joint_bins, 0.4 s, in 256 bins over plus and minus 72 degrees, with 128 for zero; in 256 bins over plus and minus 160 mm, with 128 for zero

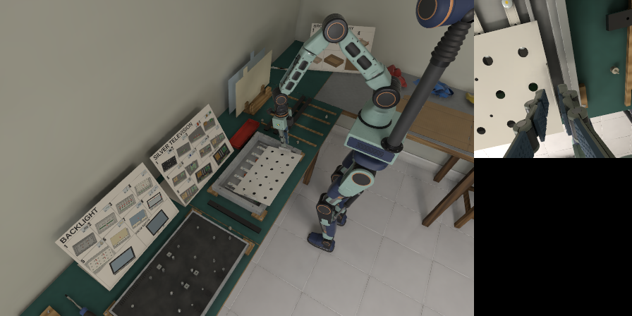R joints -12 45 17 113 -14 37 35, 374 183 90, -21 -3 -98, 4 -100 2, 17. Torso joints 445. Base. Camera 8 1225 1226, 35 -55 -76, -84 -54 0

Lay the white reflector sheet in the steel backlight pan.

130 130 128 128 129 126 127 31 128 128 128 128
